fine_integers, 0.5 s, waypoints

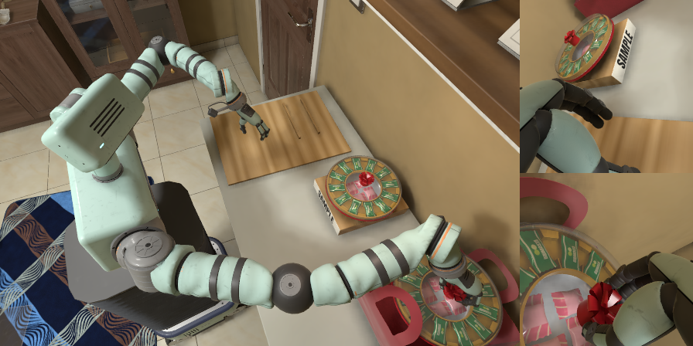R 651 -560 211, -1 -6 -100, 46 -89 5, 22, tips 13 23 103, 18 59 104, 3 56 104. L 462 101 163, 0 0 -100, -64 77 0, 54, tips 13 -6 104, 17 -72 105, 3 -73 105. Base. Camera 229 -534 955, 20 51 -84, 90 -43 -5
65058,-55989,21109,29987,7360,-377,2202,1264,2318,10299,1836,5910,10436,326,5650,10369,46213,10126,16272,-10670,29520,-33,5427,1254,-588,10406,1740,-7237,10500,324,-7313,10543,0,0,0

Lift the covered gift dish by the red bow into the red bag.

64702,-55757,13770,29952,7356,-450,708,1681,5282,9012,1696,3695,9711,364,4858,10108,46191,10109,16274,-10671,29520,-46,5465,1263,-515,10399,1735,-7195,10498,332,-7223,10500,1,20,1
